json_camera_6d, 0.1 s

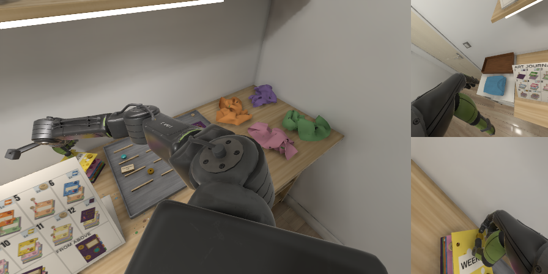R -525 72 707, 5 67 74, -70 -51 50, 6, tips 18 32 107, 18 60 108, 7 45 64, -10 43 57, -22 42 52. L -515 190 -57, 0 71 70, 97 18 -18, 96, tips 15 12 123, 21 -106 124, 4 -106 125, -13 -107 122, -28 -104 102. Base. Head -75 45. Camera 620, 0 -71 -70
{"right": {"position": [-0.525, 0.072, 0.707], "rotation": [-0.711, 0.542, -0.447, -0.702, -0.505, 0.502], "gripper": 0.006, "thumb": [0.018, 0.032, 0.107], "index": [0.018, 0.060, 0.108], "middle": [0.007, 0.045, 0.064], "ring": [-0.010, 0.043, 0.057], "little": [-0.022, 0.042, 0.052]}, "left": {"position": [-0.515, 0.190, -0.057], "rotation": [0.258, -0.680, 0.687, 0.966, 0.182, -0.183], "gripper": 0.096, "thumb": [0.015, 0.012, 0.123], "index": [0.021, -0.106, 0.124], "middle": [0.004, -0.106, 0.125], "ring": [-0.013, -0.107, 0.122], "little": [-0.028, -0.104, 0.102]}, "base": [0.000, 0.000, 0.000], "head": [-1.309, 0.779]}

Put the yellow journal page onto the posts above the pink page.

{"right": {"position": [-0.525, 0.073, 0.709], "rotation": [-0.711, 0.542, -0.447, -0.701, -0.505, 0.502], "gripper": 0.000, "thumb": [0.018, 0.037, 0.104], "index": [0.019, 0.055, 0.105], "middle": [0.007, 0.045, 0.064], "ring": [-0.010, 0.042, 0.057], "little": [-0.022, 0.042, 0.051]}, "left": {"position": [-0.515, 0.190, -0.057], "rotation": [0.258, -0.679, 0.687, 0.966, 0.183, -0.182], "gripper": 0.096, "thumb": [0.015, 0.012, 0.123], "index": [0.021, -0.106, 0.124], "middle": [0.004, -0.106, 0.125], "ring": [-0.013, -0.107, 0.122], "little": [-0.028, -0.104, 0.102]}, "base": [0.000, 0.000, 0.000], "head": [-1.309, 0.779]}
